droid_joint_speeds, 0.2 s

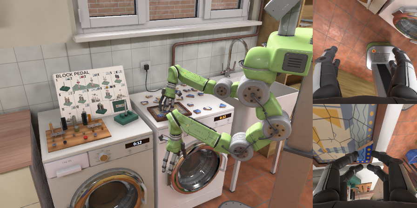R joints -6 20 54 34 159 122 0, 632 -49 904, 9 37 -93, -86 50 12, 27, tips 18 -21 147, 18 22 147, -18 12 144, -18 -12 144. L joints 11 -38 65 84 57 -144 135, 381 258 810, 0 0 -100, 0 -100 0, 126, tips 18 74 147, 18 -74 147, -18 -74 147, -18 74 147. Torso joints 668. Base. Camera -82 1109 1603, 50 -75 -43, -83 -55 -1

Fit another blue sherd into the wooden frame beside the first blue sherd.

[-0.02, -0.04, 0.02, 0.03, -0.05, -0.01, 0.08, 0.91, 0.000, 0.000, 0.000, 0.000, 0.000, 0.000, 0.000, 0.000, 0.000, 0.000, 0.000, 0.000, 0.00, 0.00, 0.00, 0.00, 0.00, 0.00, 0.00, 0.00, 0.000, 0.000, 0.000, 0.000, 0.000, 0.000, 0.000, 0.000, 0.000, 0.000, 0.000, 0.000, 0.000, 0.000, 0.000, 0.00]
